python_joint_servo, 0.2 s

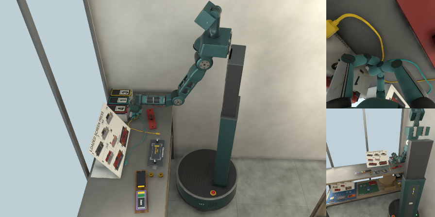R joints -16 22 74 -38 -75 -111, 559 68 13, 9 1 -100, -66 75 -5, 16, tips 0 -11 135, -17 -10 120, -15 9 135. Torso joints 772. Base. Camera -140 1567 1646, 22 -69 -69, -96 -26 -5
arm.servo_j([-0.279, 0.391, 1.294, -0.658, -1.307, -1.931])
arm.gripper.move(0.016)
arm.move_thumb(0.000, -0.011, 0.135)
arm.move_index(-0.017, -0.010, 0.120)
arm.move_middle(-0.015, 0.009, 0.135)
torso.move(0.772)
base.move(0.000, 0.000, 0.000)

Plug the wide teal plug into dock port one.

arm.servo_j([-0.281, 0.393, 1.293, -0.660, -1.306, -1.929])
arm.gripper.move(0.001)
arm.move_thumb(0.000, 0.004, 0.123)
arm.move_middle(0.006, -0.003, 0.118)
